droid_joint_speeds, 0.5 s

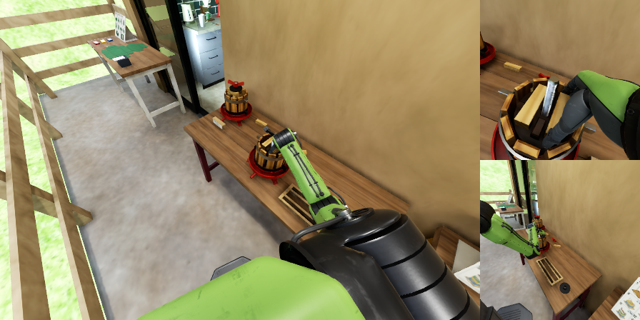R joints 13 30 93 -78 77, 553 -420 196, 30 10 -95, 34 -94 1, 67, tips 15 -10 124, 15 102 125, 6 43 74, -10 41 65. Torso joints 839. Base. Head -23 53. Camera 119 -29 806, 56 -24 -80, -39 -92 0

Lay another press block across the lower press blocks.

[0.05, 0.05, 0.15, -0.20, -0.02, 0.30, 0.000, 0.000, 0.000, 0.000, 0.000, 0.000, 0.000, 0.000, 0.000, 0.000, -0.002, 0.003, 0.000, 0.000, 0.000, 0.000, 0.00, 0.00]
